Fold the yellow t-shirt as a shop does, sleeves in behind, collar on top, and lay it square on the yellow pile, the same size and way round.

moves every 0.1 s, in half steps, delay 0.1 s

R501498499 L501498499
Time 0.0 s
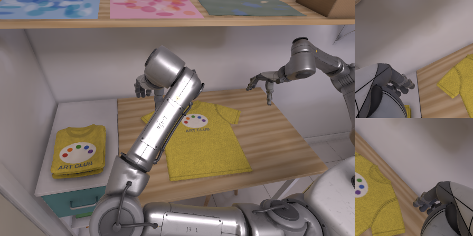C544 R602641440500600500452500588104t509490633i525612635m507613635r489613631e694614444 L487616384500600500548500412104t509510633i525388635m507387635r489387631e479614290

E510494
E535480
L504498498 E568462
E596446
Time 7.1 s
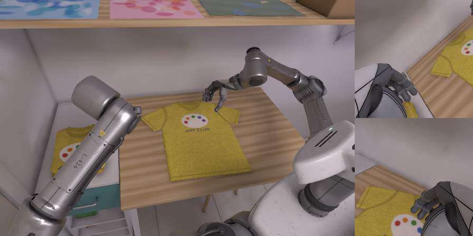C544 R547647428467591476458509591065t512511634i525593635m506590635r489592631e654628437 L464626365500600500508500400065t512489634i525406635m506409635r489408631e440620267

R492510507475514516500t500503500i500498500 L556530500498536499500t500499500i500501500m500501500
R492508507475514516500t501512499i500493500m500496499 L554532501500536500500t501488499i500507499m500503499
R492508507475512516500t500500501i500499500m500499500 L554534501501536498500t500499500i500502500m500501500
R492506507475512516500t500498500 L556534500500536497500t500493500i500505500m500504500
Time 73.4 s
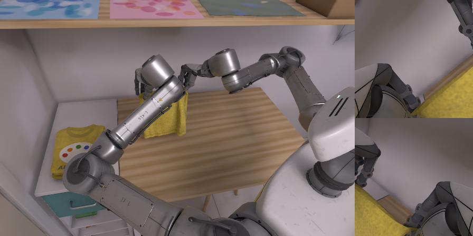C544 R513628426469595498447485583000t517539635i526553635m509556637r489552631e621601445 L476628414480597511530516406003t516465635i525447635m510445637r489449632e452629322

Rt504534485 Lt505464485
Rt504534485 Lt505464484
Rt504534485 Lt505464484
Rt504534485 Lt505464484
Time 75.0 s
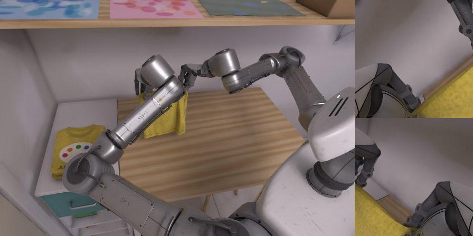C544 R513628426469595498447485583000t517539635i526553635m509556637r489552631e621601445 L476628414480597511530516406003t516465635i525447635m510445637r489449632e452629322

Rt504534485 Lt505464484
Rt504534485 Lt505464484
Rt504534485 Lt505464484
R500498497t504534485 Lt505464485
R493496499501500501500t504534485 L493496499503500500500t505464485
R484496498506500503500t504534485 L483496500504500501500t505464484
R477494500507500504500t504534485 L476494501506500503500t505464484
R473494501508500506500t504534485 L473494501507500501500t505464484
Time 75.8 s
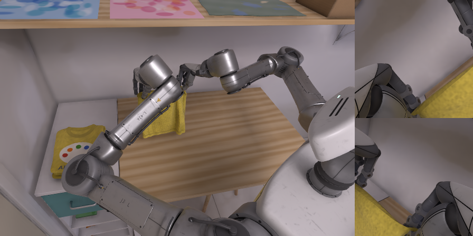C544 R511628426468595500447482583000t517539635i526553635m509556637r489552631e619601445 L474628414479597512530518406003t516465635i525447635m510445637r489449632e451629321

R470492501510500507500t504534485 L469492503508500503500t505464484
R467492501510500507500t504534485 L465494501508502503500t505464484
R462492501510500507500t504534485 L460492503510502504500t505464484
R458492503513500507500t504534485 L456492504511500503500t505464484
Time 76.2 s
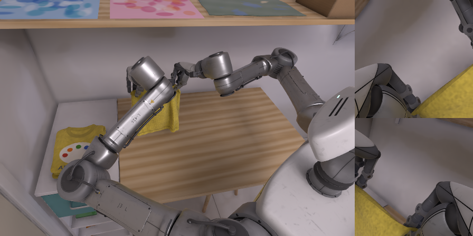C544 R504626427464593505448475582000t517539635i526553635m509556637r489552631e614603445 L467627416478596518528524407003t516465635i525446635m510444638r489449632e450630317

R453492501513500507500t504534485 L453492504511500503500t505464484
R450492504513500510500t504534485m497486493 L450490504511500503500t505464484
R448492504513500510500t504534485 L446490505511502503500t505464484
R445490504513500510500t504534485e453504490 L442490507511502503500t505464484
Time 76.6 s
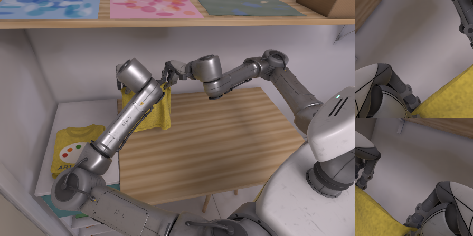C544 R494625429459590513449466579000t517539635i526553635m510556637r489552631e606604444 L457625417476594525528531409003t516464635i525446635m510444638r489449632e448632313

R439490504513500507500t504534485 L438490505510502504500t505464484
R436488504513500507500t504534485 L435488505510500504500t505464484
R435488505513500510500t504534485 L432488508511500503500t505464484
R432488508513500510500t504534485 L428488509511500503500t505464484
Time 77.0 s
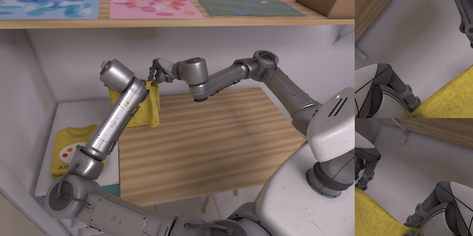C544 R481623430455587521451457576000t517539635i526553635m510556637r489552631e595605442 L444623419474591531526538411003t516464635i525446635m510444638r489449632e446633308

R429488508513500510500t504534485 L426488511508502503500t505464484
R426488505513498510500t504534485e444504477 L426488508508500503500t505464484
R428490504510498510500t504534485 L426488505508500503500t505464484
R429490502508500509500t504534485 L428490504508500503500t505464484
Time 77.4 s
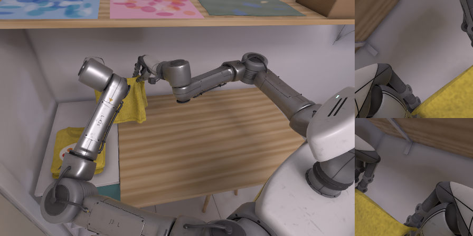C544 R465621432450582528454448572000t517539635i526553635m510556637r489552631e584606438 L428621422473589537525543413003t516464635i525446636m510444638r489449632e445632306

R431492501508500509500t504534485 L429492502508500503500t505464484
R431494498508500506500t504534485 L431494501507500504500t504464485
R434496498507500504500t504534485 L434496498506500503500t504464485
R438496497506500506500t504534485e449502466 L436494498506500503500t504464485
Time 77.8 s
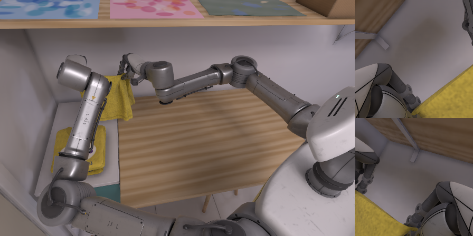C544 R450620433447579532456442569000t517539635i526553636m510556637r489552631e572607432 L413620423472587541524548415003t516464635i525446636m510444638r489449632e444631304

R441496497506498506500t504534485 L439496498t504464485e500488503
R443494497506498506500t504534485 L442496498504500501500t504464484e500484506
R445494495506500506500t504534485 L445492495504500501500t505464484e501484507
R449498494506500506500t504534485 L448498495504500501500t504464485e501488510
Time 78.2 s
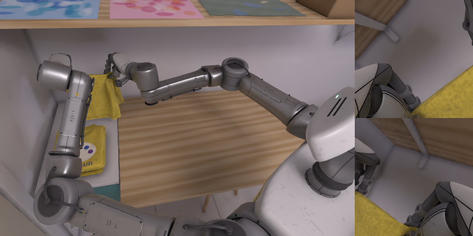C544 R437620432445576535457438566000t517539635i526553636m510557637r489552631e562607425 L400620422472585543523550417003t516464635i525446636m510444638r489449632e444628304

R451496495t504534485 L451496495503500503500t504464485
R455496497501500504500t504534485 L453496495503500503500t504464485
R459496495501500504500t504534485 L459494495t504464485
R462496493t504534485 L463496494t504464485
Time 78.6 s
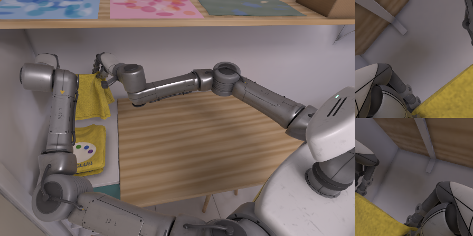C544 R426620431443574536459436565000t517539635i526554636m510557637r489552631e554608417 L389620422471584545523552418003t516464635i525446636m510444638r489449632e444625305

R466496494503498503500t504534485 L466496494501500501500t504464485
R472496494t504534485 L469496494t504464484
R476498496t504534485 L476496496t504464484
R480498494t504534485 L482498496501498501500t504464485
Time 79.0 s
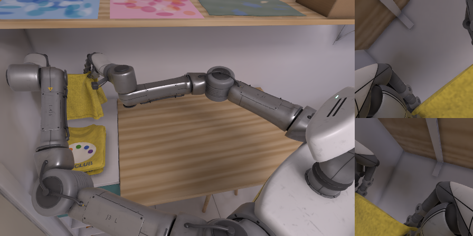C544 R418619430442573537459435564000t517539635i526554636m510557637r489552631e547609410 L381619421471584546522553418003t516464635i525446636m510444638r489449632e444622307

R489496497t504534485 L490498496t504464485
Rt504534485 L497496497t504464485
Rt504534485 Lt504464485
Rt504534485 Lt504464485
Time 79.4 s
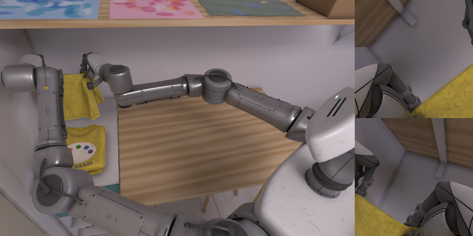C544 R416619430442573537459435564000t517539635i526554636m510557637r489552631e544609406 L378620420470584546523553418003t516464635i525446636m510444638r489449632e444621308

Rt504534485 Lt504464485
Rt504534485 Lt504464485
R506498500t504534485 L506498500t504464485
Rt504534485 L508496500t504464485
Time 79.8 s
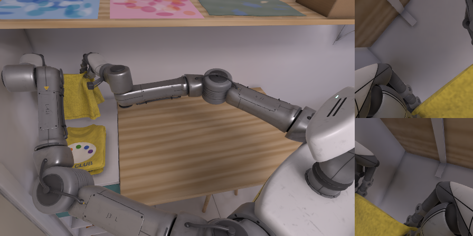C544 R416619430442573537459435564000t517540635i526554636m510557637r489552631e544609406 L379620420470584546523553418003t516464635i525446636m510444638r489449632e444621308

R507498501t504534485 Lt504464484
Rt504534485 Lt504464484
Rt504534485 Lt504464485
Rt504534485 Lt504464485
Rt504534485 Lt504464485
Rt504534485 Lt504464485
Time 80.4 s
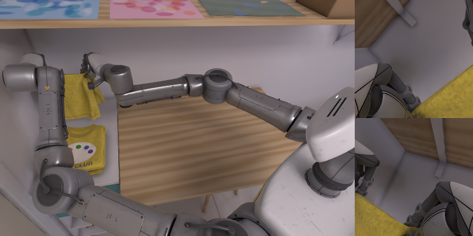C544 R416620430442573537459435564000t517540635i526554636m510557637r489552631e545609406 L379619420470584546523553418003t516464635i525446636m510444638r489449632e444621308

Rt504534485 Lt504464485
Rt504534485 Lt504464485
Rt504534485 Lt504464485
Rt504534485 Lt504464485
R506498497t504534485 Lt504464485
R507502493t504534485 L506502494497500500500t504464485
R509508486t504534485 L509508486496500499500t504464485
R510516476t504534485 L510516476493500499500t504464484
R512522469t504534485 L510520470490500499500t504464484
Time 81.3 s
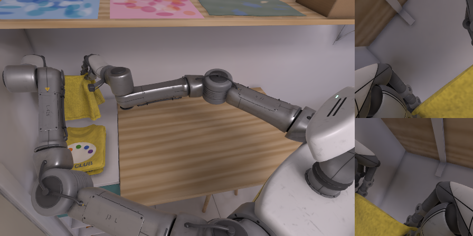C544 R417621428442573537459435564000t517540635i526554636m510557637r489552631e545610407 L380621419470585544523551417003t516464635i525446636m510444638r489449632e444622307

R512528463t504534485e497512497 L512526466489498497500t504464485
R514532461t504534485e497516497 L514530463489498497500t504464485
R516534456499500499500t504534485 L514534458486498497500t504464485
R516536453t504534485 L516534456484500496500t504464484
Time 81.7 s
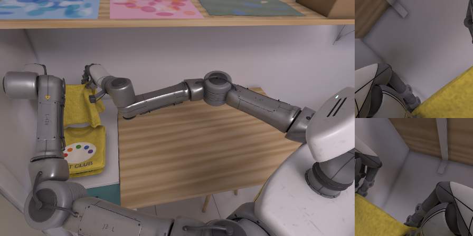C544 R419627421442573537459435564000t517540635i526554636m510557637r489552631e545612407 L381627411471588537525544414003t516464635i525446636m510444638r489449632e442625300

R516538453499500499500t504534485 L514534455484500496500t505464484
R516538453497500500500t504534485 L516536456484498496500t505464484
R514538452t504534485 L514536455484498496500t505464484
R514538452497500497500t504534485e492522486 L516536456484498496500t505464484
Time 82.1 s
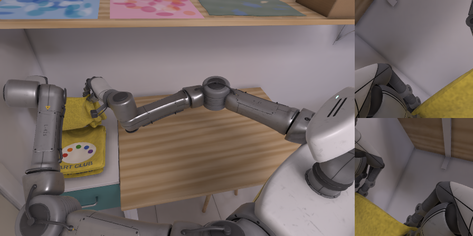C544 R421635411442573536459436565000t517540635i526554636m510557637r489552631e545617407 L384635402473592527527534410003t516464635i525446636m510444638r489449632e441627293

R514536452t504534485e492516486 L514534455486498497500t505464484
R516534453t504534485e492518486 L516534456484498498500t505464484
R516536453499500499500t504534485e494524486 L514534458484498496500t505464484
R514534458496500499500t504534485e493524484 L514532461486500497500t505464484
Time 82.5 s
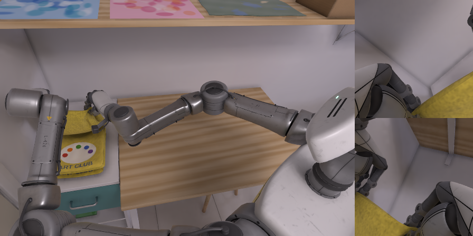C544 R424644400443575535458437566000t517540635i526554636m510557637r489552631e544623404 L387644391475596516529523407003t516464635i525446635m510444638r489449632e439630284

R513530462t504534485 L513530462487500496500t505464484
R513526465497500497500t504534485 L512526466489500497500t505464484
R510522470t504534485 L509522472492500497500t505464484
R509516477499500499500t504534485 L509516480493500499500t505464484
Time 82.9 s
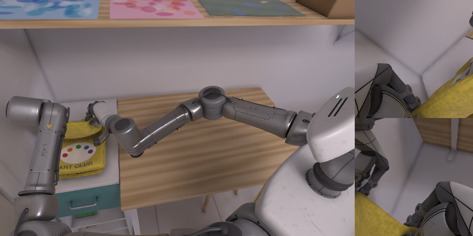C544 R426650394444576534457439567000t517540635i526554636m510557637r489552631e544626403 L388650385477597509529516406003t516465635i525446635m510444638r489449632e439630279

R507508487t504534485 L507508487t505464484
R506502494t504534485 Lt505464484
Rt504534485 Lt505464484
Rt504534485 Lt505464484
Rt504534485 Lt505464484
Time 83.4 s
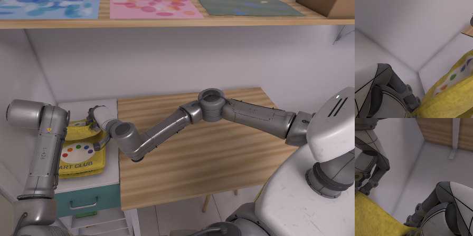C544 R426652392445576533457440567000t517540635i526554636m510557637r489552631e543628402 L389652383477597507529513405003t516465635i525446635m510444638r489449632e439631277

Rt504534485 Lt505464484
R506502492t504534485 L504504493497500500500t505464484
R507512482497500500500t504534485 L507512484494498500500t505464484
R509520472t504534485 L510520473492498497500t505464484
R512524466497500497500t504534485e493514484 L512524466492500497500t505464484
R513528462497500497500t504534485e490512482 L512528460490500499500t505464484
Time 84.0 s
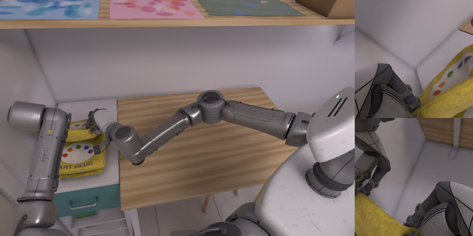C544 R427654388445577532457441568000t517540635i526554636m510557637r489552631e543630400 L390654380478598503530510405003t516465635i525447635m510444638r489449632e439631275

R514530458496500499500t504534485 L513530462489500497500t505464484
R514532458496500499500t504534485 L512530460489498497500t505464485e500498477
R513532459496500496500t504534485 L514532461489500497500t505464485
R513530459496500496500t504534485e490508479 L514530461490500499500t505464485
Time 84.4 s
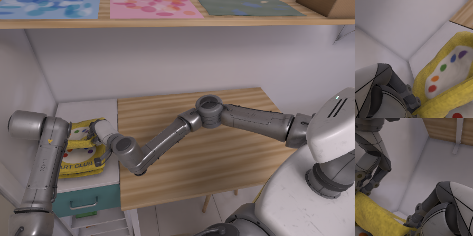C544 R430662379446579530456443570000t517540635i526554636m510557637r489552631e541634396 L392662370480598495531502405003t516465635i525447635m510444637r489449632e440632267

R514528461496500499500t504534485e489494483 L513528462492500497500t505464484
R512524466496500499500t504534485e487482484 L510524468492498497500t505464484
R512522469t504534485e487480484 L510522470493498499500t505464485
R509516475497500497500t504534485e487480484 L509518475494500497500t505464485
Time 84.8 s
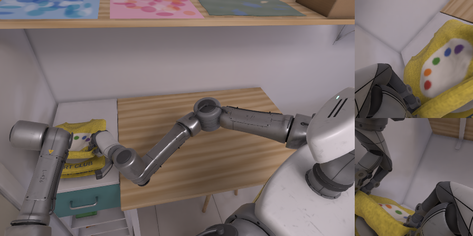C544 R431668372447580528455446571000t517539635i526554636m510557637r489552631e540633394 L394667364481598490531496405003t516465635i525447635m510445637r489449632e440632263

R509514480t504534485e490486487 L509514480496500499500t505464485
R507506487t504534485e493492490 L507506487t505464485
R506502494t504534485 Lt505464485
Rt504534485 L501498499t505464485
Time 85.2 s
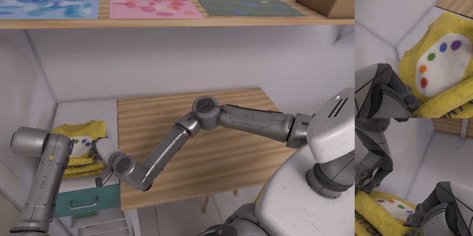C544 R432671368448581527455447572000t517539635i526554636m510557637r489552631e538629392 L395671359482598487531493405003t516465635i525447635m510445637r489449632e440633260

Rt504534485 Lt505464485
Rt504534485 Lt505463485
Rt504534485 Lt505463485
Rt504534485 Lt505463485
Rt504534485 Lt505464484
Rt504534485 Lt505463484
Rt504534485 Lt505463484
Rt504534485 Lt505464484
Rt504534485 Lt505464484
Rt504534485 Lt505464484
Rt504534485 Lt505464484
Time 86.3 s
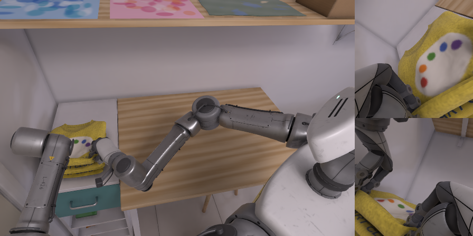C544 R433671368449581527455447572000t517539635i526554636m510557637r489552631e538629392 L395671359482598487531493405003t516465635i525447635m510445637r489449632e440633260

R503498497t504534485 L504496499t505464484
R504498493t504534485e493490493 L504496496t505464484
R504498490t504534485e492482491 L504498493t505464485
R506496489t504534485e490480490 L503498492t505464485
R506496489t504534485e494488491 L504496493t505463485
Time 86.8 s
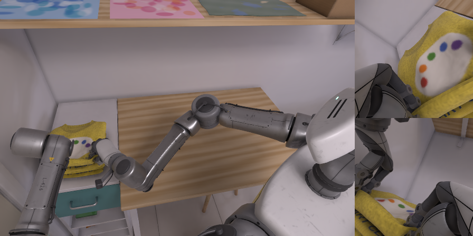C544 R433671367448581527455447572000t517539635i526554636m510557637r489552631e537627391 L395671359482598487531493405003t516465635i525447635m510445637r489449632e440633259

Rt504534485e497496494 Lt505463484
Rt504534485 Lt505463484
Rt504534485 Lt505463484
Rt504534485 Lt505463484
Rt504534485 Lt505463484
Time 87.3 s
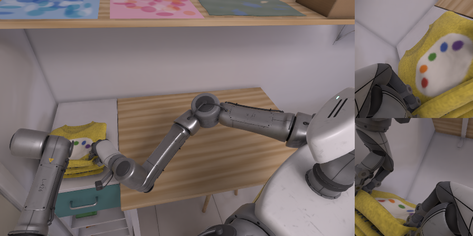C544 R433671366449581527455447572000t517539635i526554636m510557637r489552631e537625391 L395671358482598487531493405003t516465635i525447635m510445637r489449632e441632258

R503498500t504534485 Lt505463484
Rt504534485 Lt505463484
Rt504534485 Lt505463484
Rt504534485 Lt505463484
Rt504534485 Lt505463484
Rt504534485 Lt505463484
Rt504534485 Lt505463484
Rt504534485 Lt504464485
R503498497t503525489i496488495m496492495r499505501 L503498497t503473490i497511496m497507495r500494501
R504496496t499503497i500508501m497510500r499519502 L504498493t500495497i500491501m497490498r500486501
R504496493t497483500i501525501m499518499r500529501e496494493 L506498492t498513499i501475501m498481499r500473502
R506496492t496478500i499528499m499521499r501522500e496490493 L504498490t497518499i500475500m499479499r500473500
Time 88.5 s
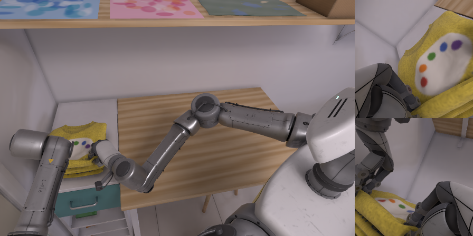C544 R433671365449581527454447572003t517540634i526558636m507562637r488563633e536626390 L396671357482598487531493405007t516463634i524442636m508439636r489440632e441632258

R506496492t496477500i499522498m499515498r501511499e496486493 L504496490t497520500i500477498m499485499r500483499
R504498493t498490500i498510499m499511499r500506499e493482490 L504496490t499509500i500489499m499489500r500492498
R504496493t500498500i499502500m500505500e493486490 L506496492t500502500i500496500m499494500
R506496492e494494491 L506498492
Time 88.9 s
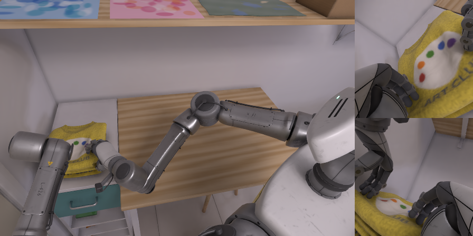C544 R433671363448581527455447572049t513517634i525584635m506582635r489581632e536622389 L396671355482598487531493405049t513483634i525416635m506419635r489417632e441632256

R507496493 L506496489i500501500m500499500
R506494492 L506496489
R504490493 L506492492
R506490494 L506492492
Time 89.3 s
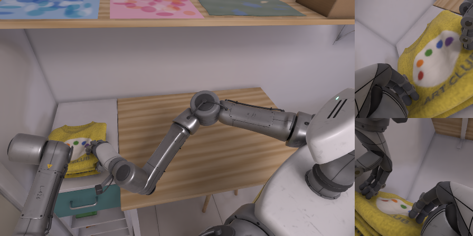C544 R434670362448581527454447572048t513519634i525583635m507583636r489583631e535621389 L397671353482598487531493405049t513482634i525417636m506417635r489416631e441631253

R507486496 L506486494
R509480497 L507482496
R511472497 L509472497
R514464500e500472506 L509464497
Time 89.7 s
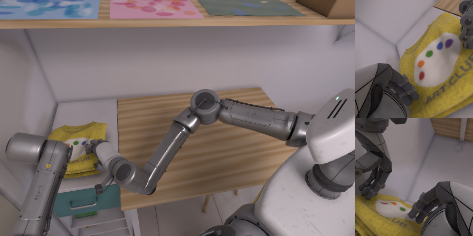C544 R435667361448581527454447572048t513519634i525583635m507583636r489583631e535620389 L397668352482598487531493405048t513482634i525417635m506417635r489416631e441630252

R523458506499500499500e503460514 L511460500
R530456513497498497500e510444527 L516462504501498499500
R538454519496498496500e518448535 L520464509503498497500e499498507
R542452523496498493500e522454540 L521464510503498497500e496490513
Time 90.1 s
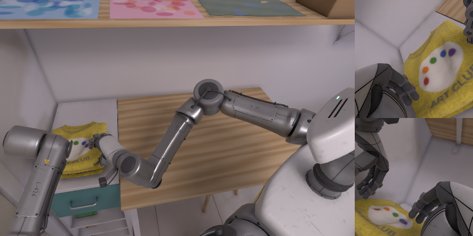C544 R439659362449582526453448572048t513519634i525583635m507583636r489583631e537612393 L400661353483598488532494405048t513482634i525417635m506417635r489416631e441627252

R548456526494498491500e528466545 L525464509501498496500
R552462527494498491500e534472551 L528460509501496496500
R559470529494498491500e536478551 L532460510504496496500
R565478532494498491500e541480553 L532460510504496496500
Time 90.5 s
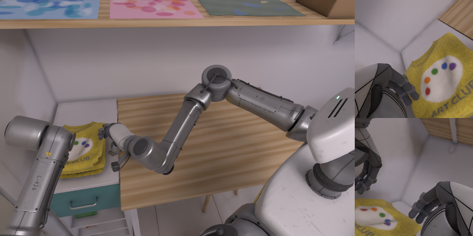C544 R449651367453586522449454573048t513519634i525583635m507583636r489583631e542604403 L404654355486598489534494406048t513482634i525417635m506417635r489416631e440624253

R568480534494496491500e546482555 L537460512504496496500
R572482539493496490500e553484560 L541460513504496496500
R576482540493498490500e556484557 L544462513504496496500
R579484537493498490500e559482554 L544462513503496494500
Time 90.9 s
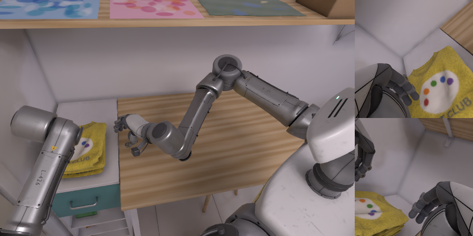C544 R463647375458589517445460573048t513519634i525583635m507583636r489583631e552599414 L412646357489599492536497407048t513482634i525417635m506417635r489416631e440622254

R580486539494496489500 L547462513503496494500
R582486540494496489500 L547462513504496496500
R583488542493496490500 L549464513504496496500
R585488540493498490500e579484549 L549468513503496494500
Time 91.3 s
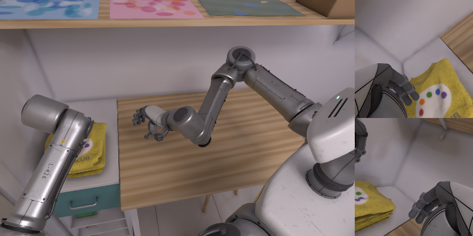C544 R479645382463592512441467573048t513519634i525583635m507583636r489583631e566596426 L421639360492600494539498408048t513482634i525417635m506417635r489416631e439620257

R583490542493498490500e582490546 L551470514503496494500
R582492540493498490500e583504544 L551472512504496496500
R580494539493496490500 L549474510504496496500
R579494537494496491500 L548476512504498496500
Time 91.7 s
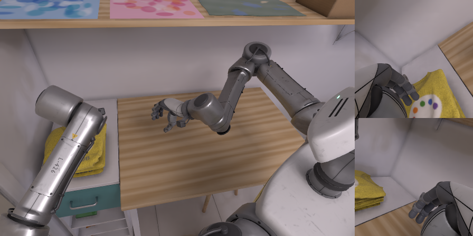C544 R496643390469595506438474574048t513519634i525583635m507583636r489583631e583595436 L431633363496600497542499409048t513482634i525417635m506417635r489416631e439618260

R573496534494498491500 L545480512503498494500
R566496530496498493500e572532525 L542484509501498496500
R545496514499496493500 L534488506501498499500
R532498513e515632513 L524492504501498499500
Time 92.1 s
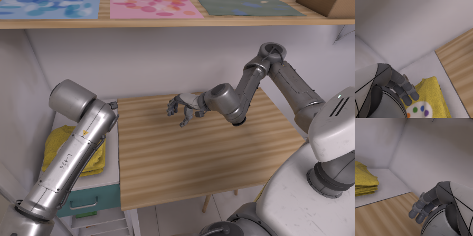C544 R510642397473596502435480573048t513519634i525583635m507583636r489583631e600597442 L440630365498600499543500410048t513482634i525417635m506417635r489416631e438617263

R525498511500500497500e484732496 L517494503
R528504520496502496500e462788459 L514496503
R524502519e462700447 L516492504501500499500
R518504510499502499500e480600463 L514494500
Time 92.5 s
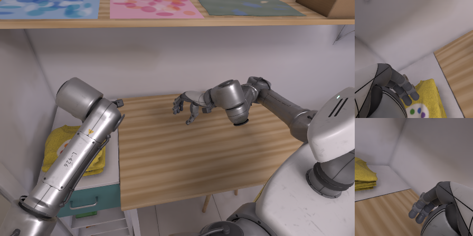C544 R516642400476597500433483573048t513519634i525583635m507583636r489583631e597643438 L443629366499600500544500410048t513482634i525417635m506417635r489416631e438617264

R510498501e494532486
hold
hold
hold
